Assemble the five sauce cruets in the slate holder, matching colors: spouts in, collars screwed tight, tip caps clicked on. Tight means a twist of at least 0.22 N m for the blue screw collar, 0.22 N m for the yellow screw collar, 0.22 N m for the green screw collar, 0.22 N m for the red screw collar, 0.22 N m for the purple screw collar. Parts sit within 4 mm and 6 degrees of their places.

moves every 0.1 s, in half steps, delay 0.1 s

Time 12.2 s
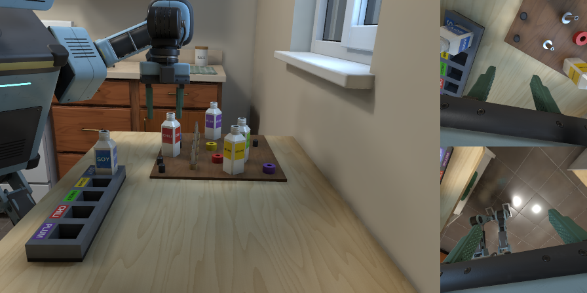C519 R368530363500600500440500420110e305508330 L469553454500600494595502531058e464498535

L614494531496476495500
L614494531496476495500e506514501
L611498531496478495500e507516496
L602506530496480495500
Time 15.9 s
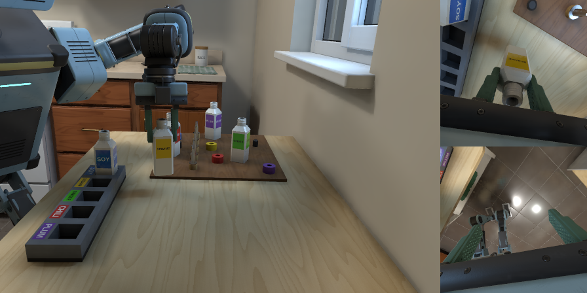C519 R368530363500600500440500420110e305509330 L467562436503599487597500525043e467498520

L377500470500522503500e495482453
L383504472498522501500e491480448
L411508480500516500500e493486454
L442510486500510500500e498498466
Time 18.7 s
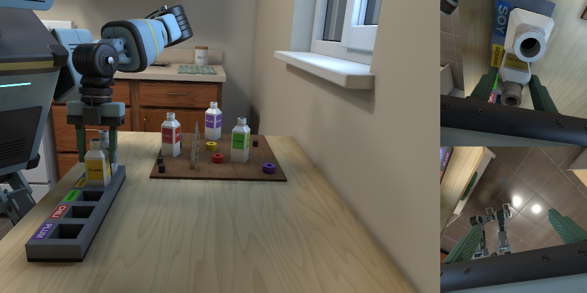C519 R368530363500600500440500420110e305509330 L436573428499599487600502506053e468499504

L521404516497506500500e491478546
L552422538493510501500
L581456558493512501505
L598482569493512501500
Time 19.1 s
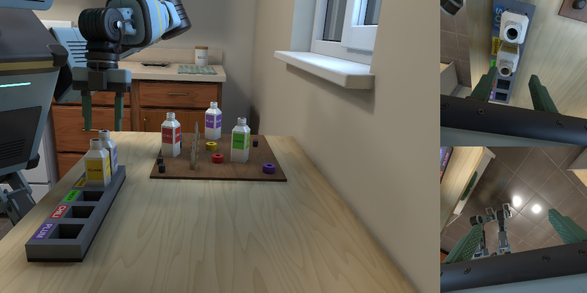C519 R367530362500600500440500420110e305509330 L442554432499599484600501501053e466495514

L601498572493512501500
L599504574492514499500e495556592
L601504575492514499500e491556583
L602504574492512499500e486546568
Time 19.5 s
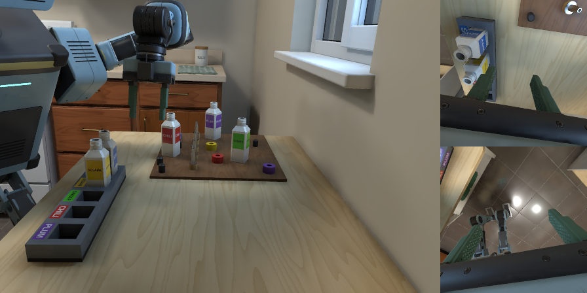C519 R368530363500600500440500420110e305509330 L463551447496597478600502491058e466504536

L601502572494512499500e485536557
L599502574494514499500e484530547
L599502574493514501500e488526533
L599504574493512501500
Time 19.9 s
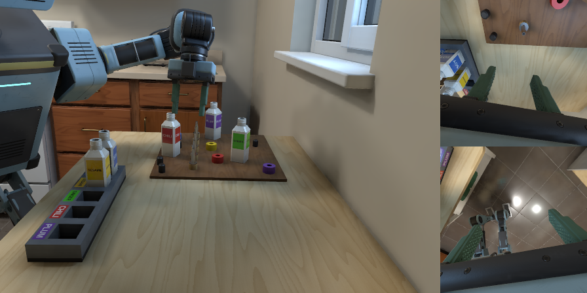C519 R368530363500600500440500420110e305509330 L485552463493596473598502481058e463513550

L598504572493512501500
L597504571493514501500
L592504567493512501500
L570510551494508499500
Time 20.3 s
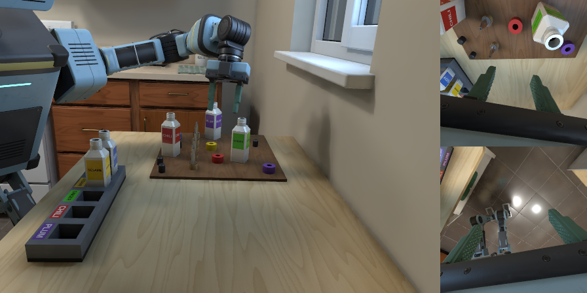C519 R368530363500600500440500420110e305509330 L504553477489594468596502473058e462517552

L547514532497506500500
L523508512
L507502502
hold
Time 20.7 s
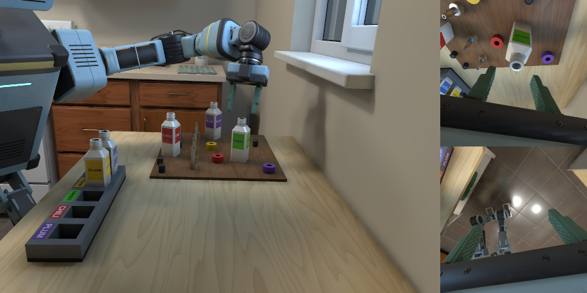C519 R368530363500600500440500420110e305509330 L518555487486593465594502466058e464517550

L500500500
L500502500
L503512500
L503526500500502500500
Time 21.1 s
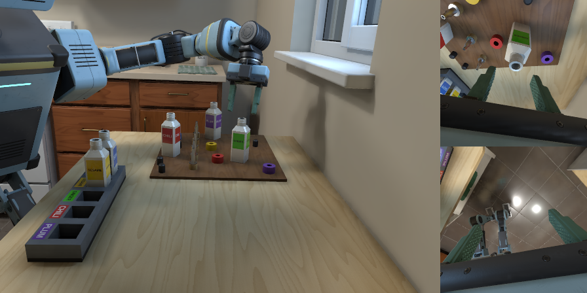C519 R368530363500600500440500420110e305509330 L518555487486593465594502466058e463517550

L501548502
L500566500
L500566500
L500550500e501520504
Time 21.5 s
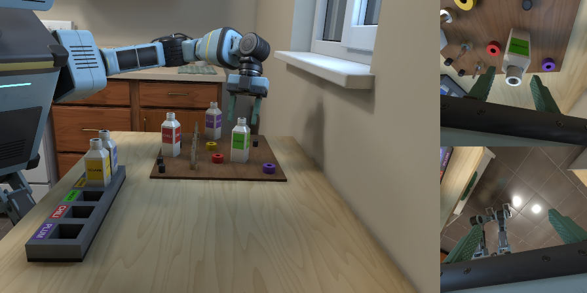C519 R368530363500600500440500420110e305509330 L518565487486593465594502466058e463520551

L500526500e501518504
Le498504501
hold
L500500500500500500472
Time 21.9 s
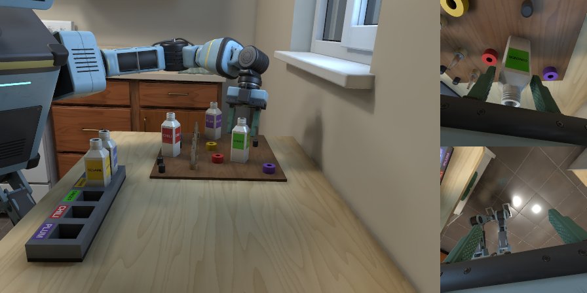C519 R368530363500600500440500420110e305508330 L518571487486593465594502466058e464522551

hold
hold
hold
hold
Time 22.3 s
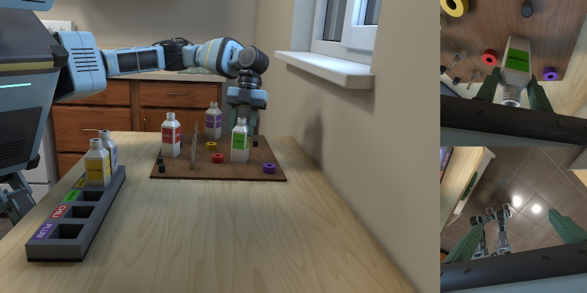C519 R368530363500600500440500420110e305509330 L518571487486593465594502466044e464522551

hold
L497478497
L491452492500498500500
L468432467500494500500
L441430445500492500500
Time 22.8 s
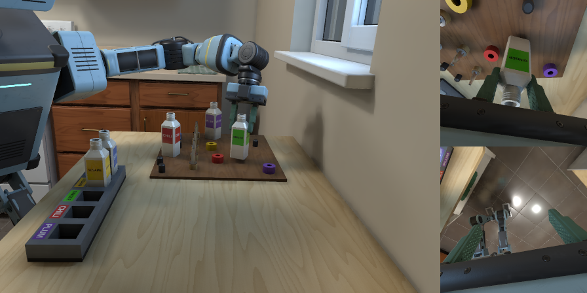C519 R368530363500600500440500420110e305509330 L518567486486593465594502466043e463521551

L423440426500490500500
L414452418500490500500e499488498
L412458415498490501500
L412460415498490501500
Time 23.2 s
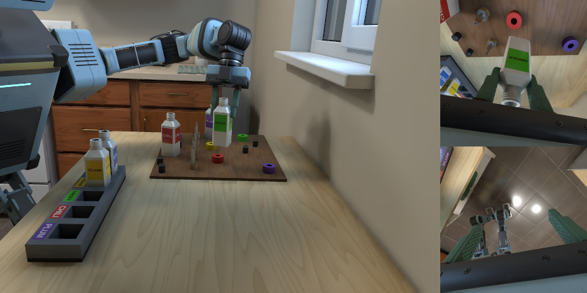C519 R368530363500600500440500420110e305508330 L502554472489593465596501473043e462517552

L409460414498490501500
L409460414498490501500
L410460413498490501500
L410458413498492501500e511458441
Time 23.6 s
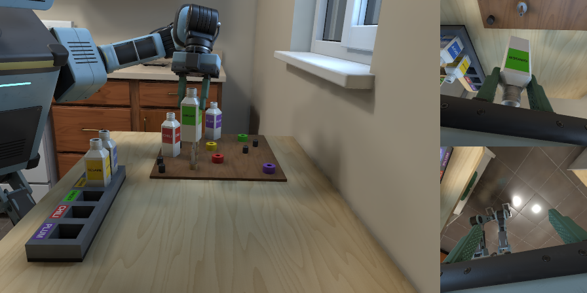C519 R368530363500600500440500420110e305508330 L485547456492593464598501480043e464510546

L409458414500492500500e509456433
L410460416501490502500e504450427
L412460415498490501500e498444422
L410462416498490501500e491444417
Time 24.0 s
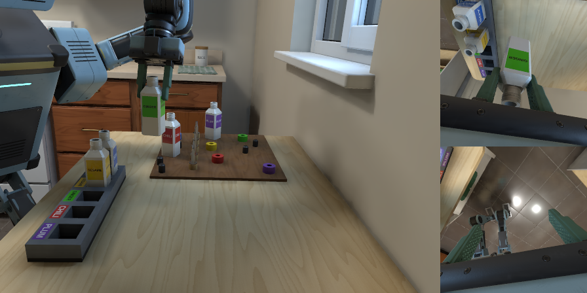C519 R368530363500600500440500420110e305509330 L463537435495593464599501488043e466500531

L410472416498490501500e484446412
L415488419498490501500e481454414
L439528441500490500500e491478435
L465568467500492500500e504508458
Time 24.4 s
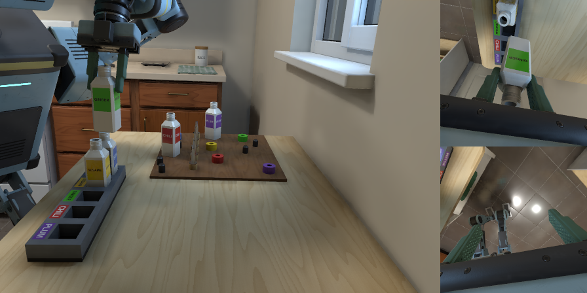C519 R368530363500600500440500420110e305508330 L443532417497593463600502496043e463488512

L481594480498492501500e526550466
L490610488498492501500e539580468
L494608492500492500500e538588474
L496586498500494500500e524566482
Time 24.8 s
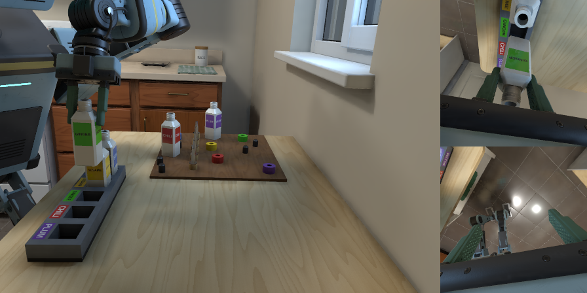C519 R368530363500600500440500420110e305508330 L438550411499593463600502503043e467497503

L498554501500496500500e513538494
L501524502e506518498
hold
L500498500
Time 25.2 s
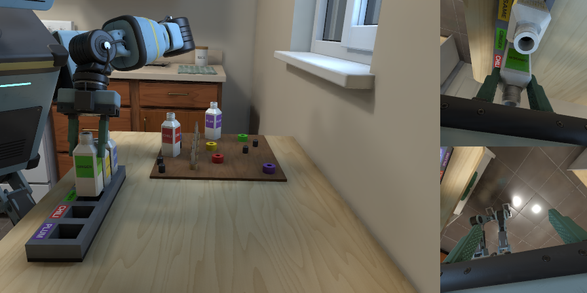C519 R368530363500600500440500420110e305508330 L437564411501593463600502506043e471507501

hold
L498502501
L498512501
L498522501e505520496
L500526500e507528496
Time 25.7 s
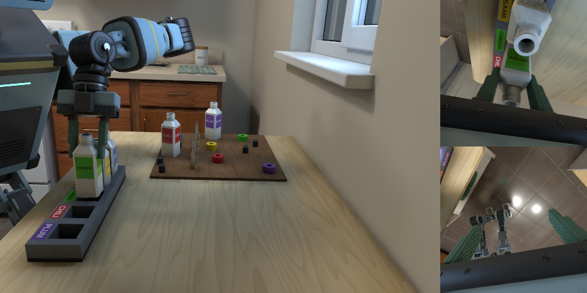C519 R368530363500600500440500420110e305508330 L437565411501593463600502506043e471507501

L500528500e506522498
L500526500e503518495
L500522500
L500512500
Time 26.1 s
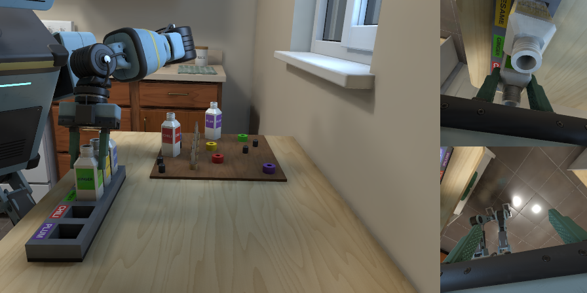C519 R368530363500600500440500420110e305508330 L437571411501593463600502506043e472512500

hold
hold
L500502500500500500510
hold
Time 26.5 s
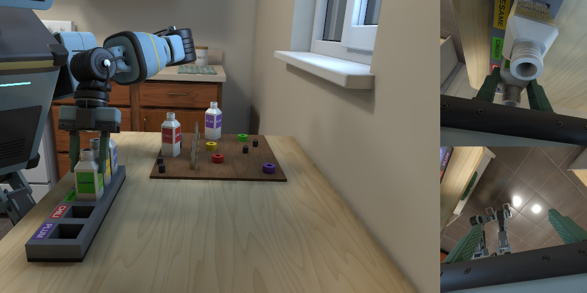C519 R368530363500600500440500420110e305508330 L437572411501593463600501506043e472513500

hold
hold
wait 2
L500476500
L501450504501502502500
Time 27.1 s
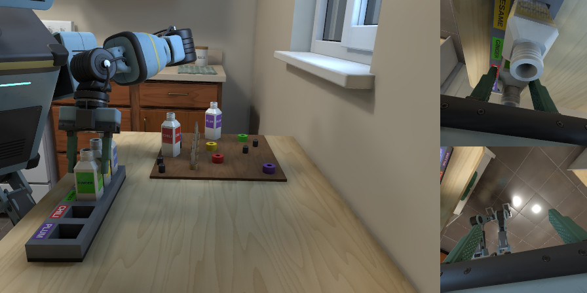C519 R368530363500600500440500420110e305508330 L437572411501593463600501506053e472513500

L509426524506504501500e493468524
L521418548510508500500e494470543
L536442582516512500500e499484574
L548474608518514500505e499502594
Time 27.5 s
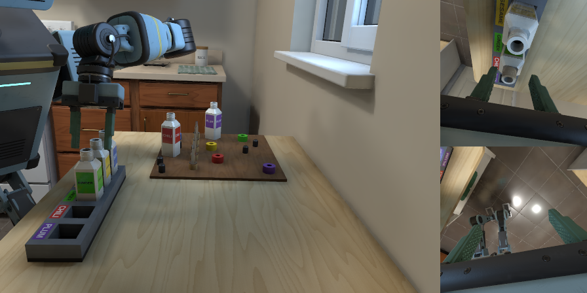C519 R368530363500600500440500420110e305508330 L438560415500594465600501504053e471507505

L554494622520516499500e496514599
L556500625522516498500e490518599
L556502625522516498500e485522595
L556502625522516498500e480524589
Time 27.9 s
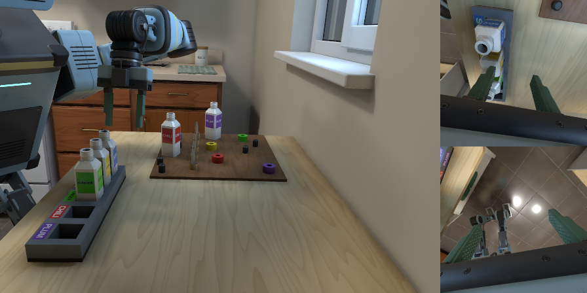C519 R368530363500600500440500420110e305509330 L450554441497598480600501492058e470509527

L556500625523516497500e476522584
L556500625523516497500e472524580
L556500625522516495500e469526575
L557502626522516495500e464528573
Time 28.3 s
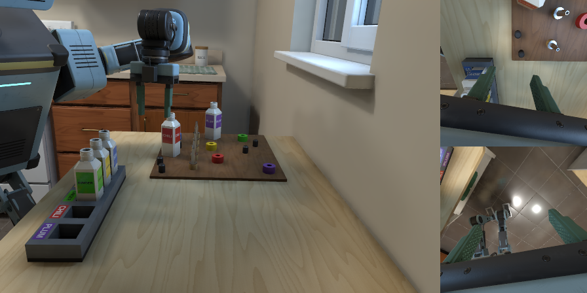C519 R368530363500600500440500420110e305508330 L463554467498600495598501480058e465514546

L559500625522516495500e464528566
L557500619521516493500e465530558
L541500591516512494500
L527500561512508495500
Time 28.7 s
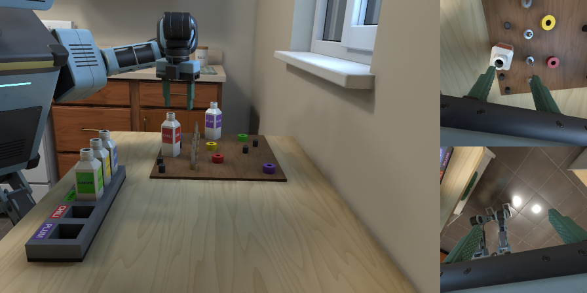C519 R368530363500600500440500420110e305508330 L475554494502600509595501468058e457521561

L523500543510506497500
L520500540509504495500
L520500540507504496500
Re500500500 L519498539506506498500e483496517
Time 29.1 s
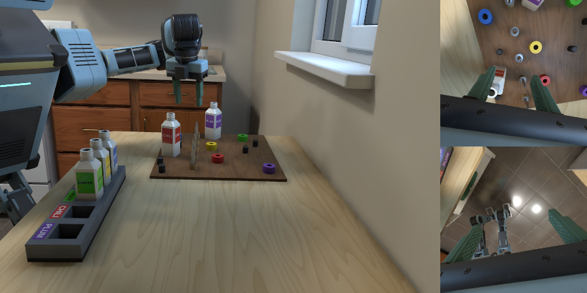C519 R368530363500600500440500420110e305508330 L480554504504599516593502464058e454523566

Re500500500 L516500536506506498500e481490518
L517498533505504496500e481492515
L515500531505504496500e485498513
L514500530506504498500e486498511
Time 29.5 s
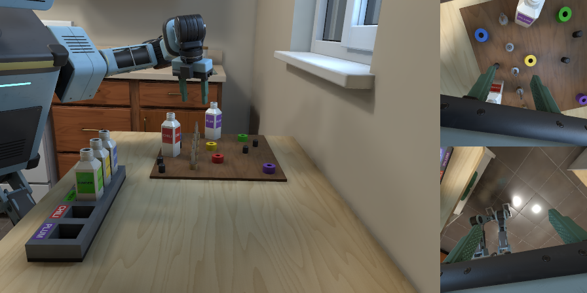C519 R368530363500600500440500420110e305508330 L484553513508598520592501460058e450522569

L514500530506504498500e486498511
L514498530506504498500e488498510
L514498530506504498500e488496510
L513500528504504499500e488498510
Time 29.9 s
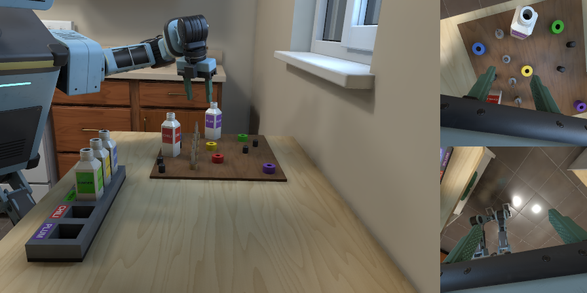C519 R368530363500600500440500420110e305508330 L487553519510597523590501457058e447522572

L514500530503504497500e488502510
L515500531505504496500e488502510
L515500531506504498500e485486510
L515500531506504498500
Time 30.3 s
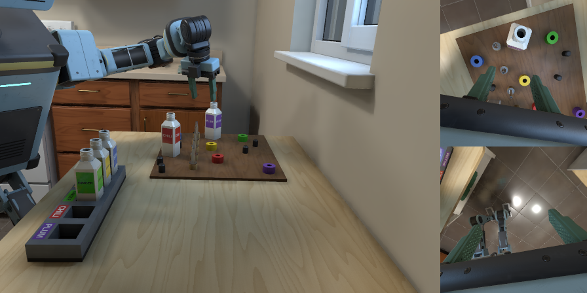C519 R368530363500600500440500420110e305509330 L490553526512596526589501454058e445523574

L515498531505504496500
L515498534505504496500e470454511
L515500534505504496500e472452507
L518502534506506498500e474452503
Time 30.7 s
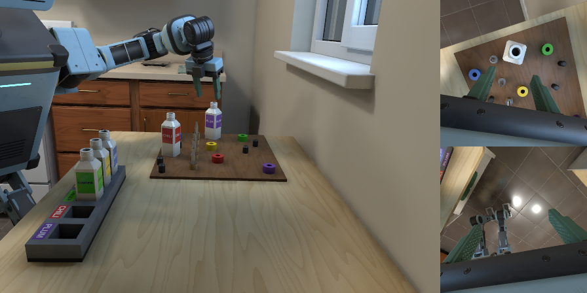C519 R368530363500600500440500420110e305509330 L494553533515594529588501452058e439515577

L520508540507506496500e474464506
L516510536505504496500e479480507
L508504519e488490505
hold
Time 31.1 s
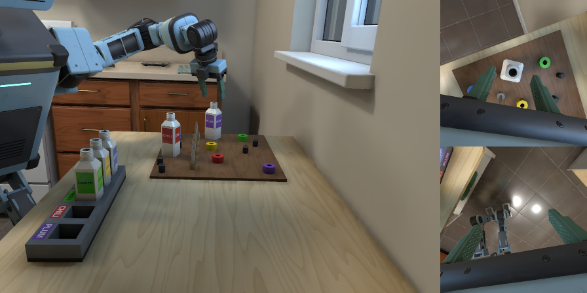C519 R368530363500600500440500420110e305508330 L498555541518593532586501449058e434507578

hold
hold
hold
L501512502
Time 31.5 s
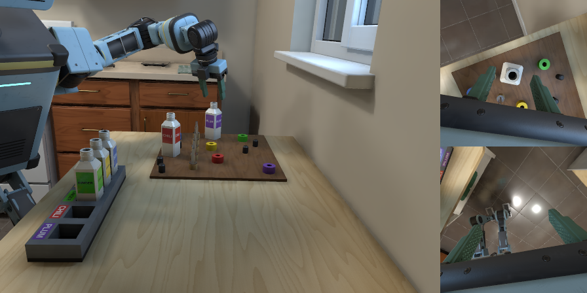C519 R368530363500600500440500420110e305508330 L498555541519593532586501449058e434507578

L501526502
L501548502
L500566500
L500564500
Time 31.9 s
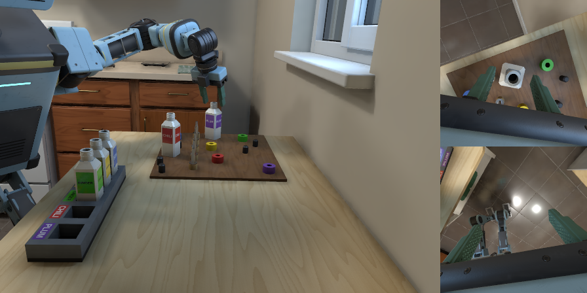C519 R368530363500600500440500420110e305508330 L498560541519593532586501449058e434507578

L500550500
L500528500
hold
hold
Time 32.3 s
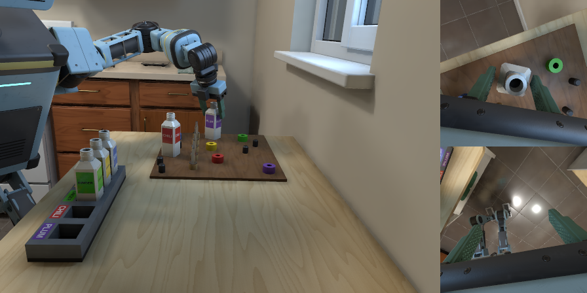C519 R368530363500600500440500420110e305508330 L498571542519593532586501449058e435509578

L500500500500500500471
hold
hold
hold
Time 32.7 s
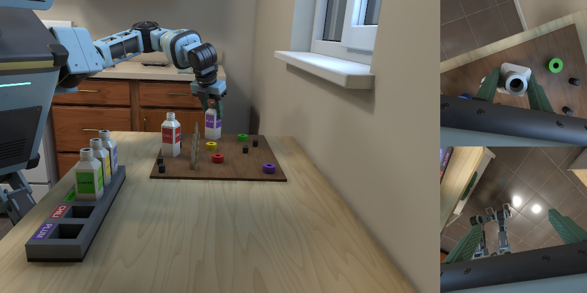C519 R368530363500600500440500420110e305508330 L498571542519593532586501449044e435509578

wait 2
Le501510502
Le502528506
Le504536507
Le504536507
